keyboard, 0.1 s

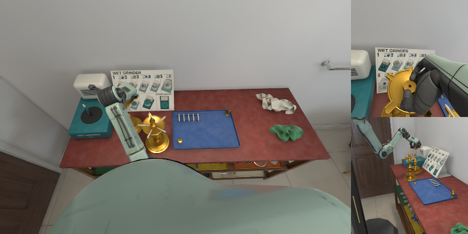R -286 638 537, -35 92 19, 47 0 88, 17, tips 23 31 130, 23 80 131, 8 54 76, -13 52 67. Base. Head -23 57. Camera 939, 0 84 55, 100 0 0

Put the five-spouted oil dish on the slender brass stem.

> a7 f4 x15
